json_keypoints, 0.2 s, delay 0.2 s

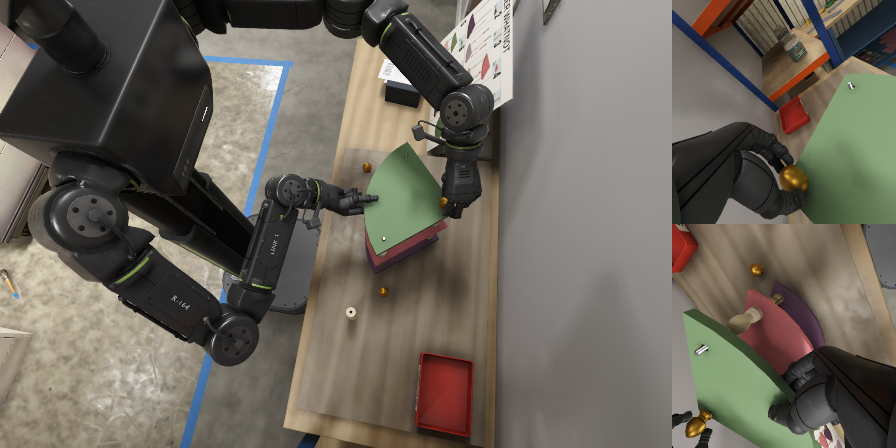R 463 -2 234, 95 31 2, 2 1 -100, 7, tips 12 30 104, 20 49 105, 5 49 105, -9 36 47, -18 35 42. L 614 1 267, 0 0 -100, -24 97 0, 26, tips 13 -20 104, 20 -59 105, 5 -58 105, -8 -34 55, -17 -33 50. Base. Camera 491 -308 941, -14 32 -94, 98 17 -8
{"right": {"points": [348.7, -39.3, 231.1, 462.6, -2.6, 247.0, 463.1, -2.3, 220.2], "thumb": [12.2, 29.6, 104.1], "index": [19.6, 48.9, 104.9], "middle": [4.9, 49.1, 104.8], "ring": [-8.5, 35.7, 46.8], "little": [-18.2, 34.7, 42.5]}, "left": {"points": [614.2, 0.9, 386.7, 609.0, 23.1, 266.6, 619.9, -21.8, 266.7], "thumb": [12.6, -20.0, 104.3], "index": [19.9, -59.3, 105.2], "middle": [5.1, -58.1, 105.3], "ring": [-8.3, -33.7, 55.2], "little": [-17.4, -33.0, 49.8]}, "base": [0.0, 0.0, 0.000]}

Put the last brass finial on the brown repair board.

{"right": {"points": [348.6, -39.3, 230.9, 462.5, -2.5, 243.5, 462.9, -2.3, 223.5], "thumb": [13.7, 48.6, 96.4], "index": [18.1, 39.9, 101.6], "middle": [4.4, 40.0, 100.7], "ring": [-8.6, 35.9, 46.5], "little": [-17.8, 34.7, 42.5]}, "left": {"points": [613.7, 0.3, 386.6, 609.8, 19.1, 266.6, 618.7, -18.5, 266.7], "thumb": [12.5, -21.0, 104.5], "index": [20.0, -53.7, 105.3], "middle": [5.1, -51.6, 105.4], "ring": [-8.5, -33.7, 54.5], "little": [-17.1, -33.0, 49.7]}}
